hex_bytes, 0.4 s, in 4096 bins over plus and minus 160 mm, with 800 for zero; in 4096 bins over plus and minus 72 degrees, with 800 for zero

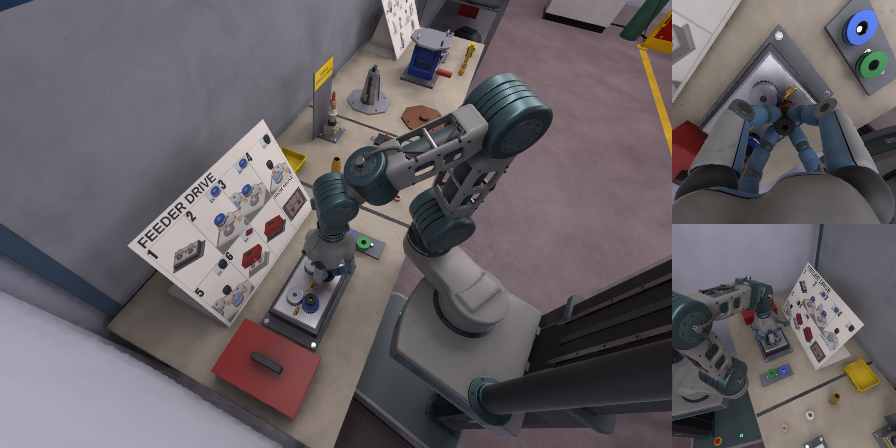R 28 661 329, 0 100 0, 91 0 -41, 21, tips 0 -19 157, 20 0 157, 0 21 157, -20 0 157. Base. Camera 1529, 6 82 57, 100 -7 0

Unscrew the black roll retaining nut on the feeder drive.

8047FB8038017FF935D108006A28AD9E88009078009FF914625800907800800800
